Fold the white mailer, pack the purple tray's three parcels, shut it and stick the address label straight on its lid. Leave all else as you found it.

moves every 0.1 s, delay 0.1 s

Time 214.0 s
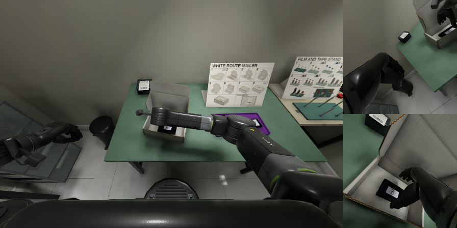C552 R492638346500600501523499597086t514496625i521597626m504597625r487597622l473598606e564594306 L402610306504598520480521404000t515456624i521446626m504449625r488449622l473447609e372523214 E500552

R509471464
R518480458
R532488459e527503493
R544494464
R549497468
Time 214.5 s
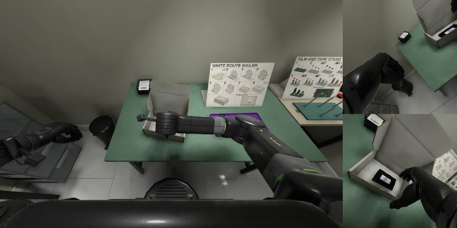C552 R501627328499600501523499597086t514496625i521597626m504597625r487597622l473598606e572593305 L402610306504598520480521404000t515456624i521446626m504449625r488449622l473447609e372523214 E500552

R551499478499503499500
R552499495499509499500e542496484
R553500510499514499500e541492484
R553500521499517500500e537490484
R552500527499519500500e533490485
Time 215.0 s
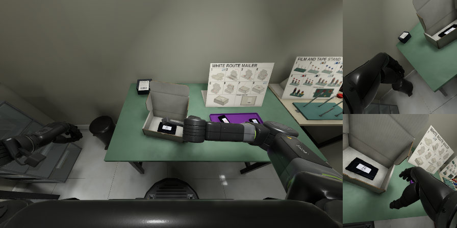C552 R526626323500600500536500593086t514496625i521597626m504597625r487597622l473598606e593593297 L402610306504598520480521404000t515456624i521446626m504449625r488449622l473447609e371524214 E500552

R552500529500520500500e529490486
R551500528500519500500e525490486
R551500528500519499500e523490487
R551499528500519499500e519490488
R551499528500519500500e517490489
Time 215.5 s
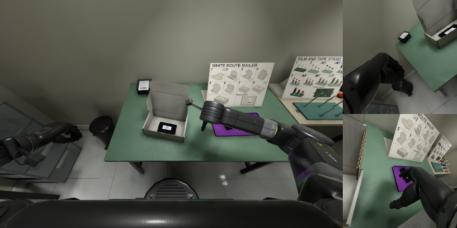C552 R552626337500600500565500576086t514496625i521597626m504597625r487597622l473598606e608588290 L402610306504598520480521404000t515456624i521446626m504449625r488449622l473447609e371523214 E500552

R552500528501519500500e515491490
R552500529501519500500e511491494
R552500529500519499500
R551499528500519500500
R546506525500518500500
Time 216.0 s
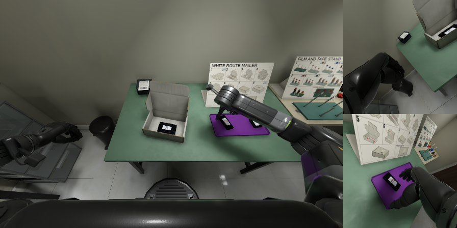C552 R577626351500600500586500551086t514496625i521597626m504597625r487597622l473598606e614583285 L401610306504598520480521404000t515456624i521446626m504449625r488449622l473447609e371524214 E500552

R538518521501515500500
R526529514501510499500
R513534507
R503528502
R499515500e498503500
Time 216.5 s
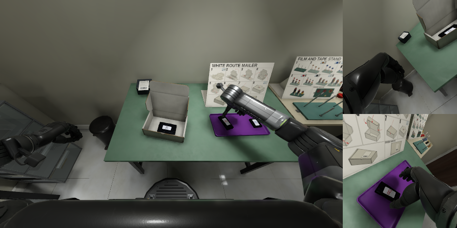C552 R591637358500600500594500534086t514496625i521597626m504597625r487597622l473598606e613585285 L401610306504598520480521404000t515456624i521446626m504449625r488449622l473447609e371524214 E500552

hold
hold
hold
hold
R501513500t501502500i500498500m500498500r500498500
R501526500500499500500t501504500i500496500m500495500r500496500l500498501
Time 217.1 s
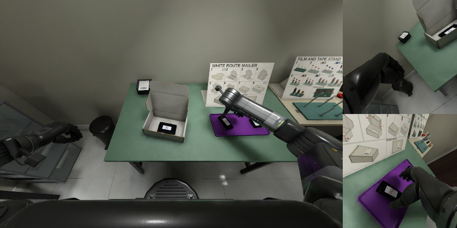C552 R591640358500600500594499534086t514496625i521597626m504597625r487597622l473598606e613586285 L401610306504598520480521404000t515456624i521446626m504449625r488449622l473447609e371524214 E500552

R500532500i500496500r500496500
R500529500500499500500t500504500i500496500m500495500r500496500l500497501
R500524500500499500500t500504500i500497500m500496500r500496500l500496502
R501520500t500502500i500499500m500499500
R501511500t500511500i499495500m500497499
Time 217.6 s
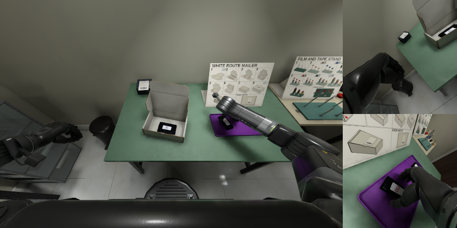C552 R591653358500600500593500536075t515502625i521591626m504591625r487592622l473594607e610591284 L402610306504598520480521404000t515456624i521446626m504449625r488449622l473447609e371524214 E500552

R500504500t499500500i499500500m500499500
Rt500508500i500495500m500497500l500499500
Rt500496500i500501500m500501501
Rm500501500
Rl500499501
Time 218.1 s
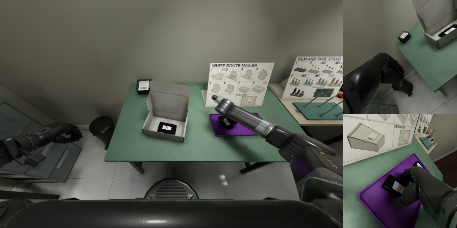C552 R591656358501600500593499536066t515507625i521588626m504589626r487590622l473592608e609592284 L401610306504598520480521404000t515456624i521446626m504449625r488449622l473447609e371524214 E500552

Rl500498501
Rl500499501
Rl500501500
R500500501
hold
hold
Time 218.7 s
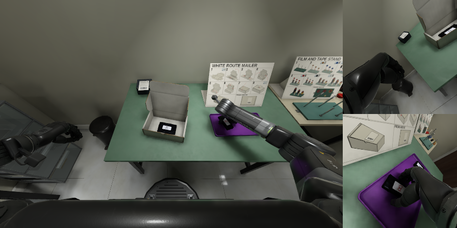C552 R591656358500600500593499536071t515504625i521589626m504590625r487590622l473592608e609592284 L401610306504598520480521404000t515456624i521446626m504449625r488449622l473447609e371524214 E500552

hold
Rt500503500i500496500m500495500r500495500l500494501
hold
Ri500496500m500495500r500495500l500494500
Rt500503500i500496500m500495500r500495500l500496500
Ri500496500m500495500r500495500l500495500
Rt500503500i500496500m500495500r500495500l499495500
